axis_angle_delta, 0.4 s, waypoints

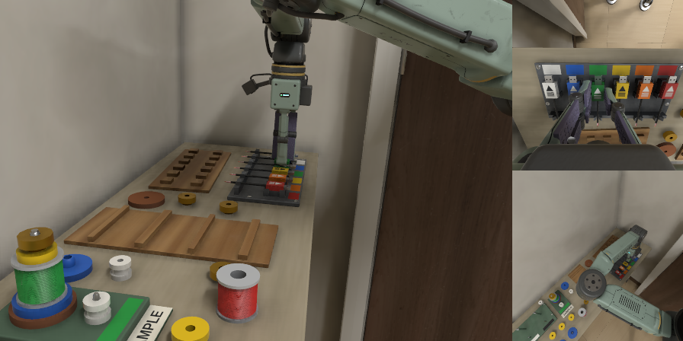R 604 -195 48, 0 0 -100, -14 99 0, 20. Base. Camera 420 617 276, 27 -91 -30, -96 -29 4

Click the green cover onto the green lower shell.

position: -0.1 0.0 -0.6; gripper: 1.1
base: 0.0 0.0 0.0
